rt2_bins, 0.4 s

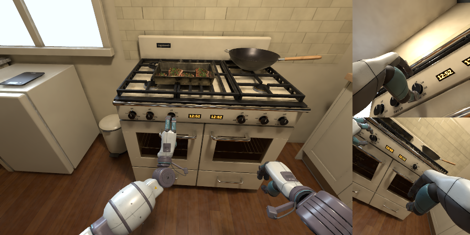R 667 -151 771, 33 8 -94, 91 26 34, 18, tips 21 39 153, 30 77 155, 6 77 154. L 806 285 801, 95 32 -6, -6 -2 -100, 56, tips 21 -18 153, 30 -95 155, 6 -95 154. Base. Head 22 37. Camera 239 33 1323, 74 30 -60, 38 -93 0

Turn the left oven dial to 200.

0 128 128 128 128 128 128 218 128 128 128 128 128 128 128 128 128 127 130 131 130 120 127 138 128 126 128 128 128 128 128 128 128 128 128 128 128 128
